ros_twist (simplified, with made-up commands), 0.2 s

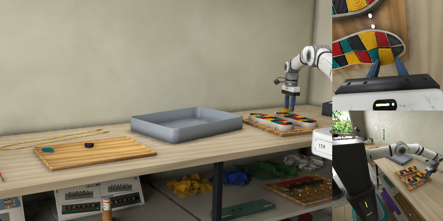R -278 -673 77, 0 -1 -100, -21 -98 1, 44. Base. Camera 1402 1021 492, -46 -87 -19, -88 47 1

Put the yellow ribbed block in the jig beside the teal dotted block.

twist: {linear: {x: -0.001, y: -0.001, z: -0.026}, angular: {x: 0.00, y: 0.00, z: 0.00}}
gripper: {position: 0.038}
cmd_vel: {linear: {x: 0.000, y: 0.000}, angular: {z: 0.00}}
